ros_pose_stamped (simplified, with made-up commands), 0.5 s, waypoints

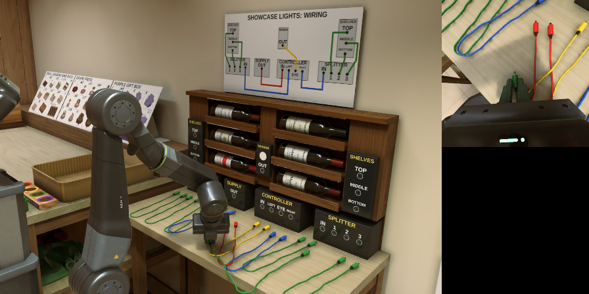R 453 1 800, 36 39 -85, 74 -68 0, 12. Base. Camera -347 -797 1414, 70 66 -26, 69 -72 1
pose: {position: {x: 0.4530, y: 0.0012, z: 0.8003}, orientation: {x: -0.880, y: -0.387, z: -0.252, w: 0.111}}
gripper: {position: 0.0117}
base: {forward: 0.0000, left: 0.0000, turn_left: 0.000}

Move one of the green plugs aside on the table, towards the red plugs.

pose: {position: {x: 0.4548, y: 0.0010, z: 0.7994}, orientation: {x: -0.880, y: -0.387, z: -0.252, w: 0.111}}
gripper: {position: 0.0297}
